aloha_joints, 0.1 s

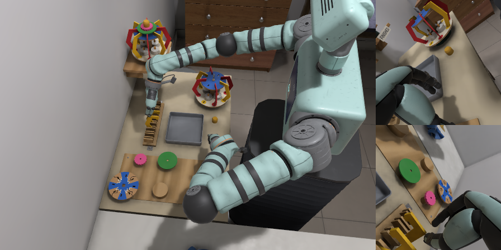R joints 68 19 -53 48 111 -69 -57, 589 1 143, 25 4 -97, -15 99 1, 6, tips 12 26 104, 13 53 105, 5 37 62. L joints 67 55 -103 132 29 -50 75, 290 78 90, 0 0 -100, -50 87 0, 65, tips 13 0 105, 18 -78 106, 4 -78 105. Torso joints 316. Base. Camera 243 674 1082, 15 -56 -81, -97 -25 0
[1.163, 0.955, -1.798, 2.304, 0.508, -0.871, 1.315, 0.81, 0.013, 0.000, 0.105, 0.018, -0.078, 0.106, 0.004, -0.078, 0.105, 1.182, 0.328, -0.923, 0.843, 1.933, -1.213, -0.999, 0.07, 0.012, 0.026, 0.104, 0.013, 0.053, 0.105, 0.005, 0.037, 0.062, 0.316, 0.000, 0.000, 0.000]

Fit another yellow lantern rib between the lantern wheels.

[1.163, 0.954, -1.798, 2.304, 0.508, -0.871, 1.315, 0.81, 0.013, 0.000, 0.105, 0.018, -0.078, 0.106, 0.004, -0.078, 0.105, 1.190, 0.299, -0.922, 0.795, 1.924, -1.200, -1.022, 0.07, 0.012, 0.027, 0.104, 0.013, 0.052, 0.105, 0.005, 0.037, 0.062, 0.316, 0.000, 0.000, 0.000]
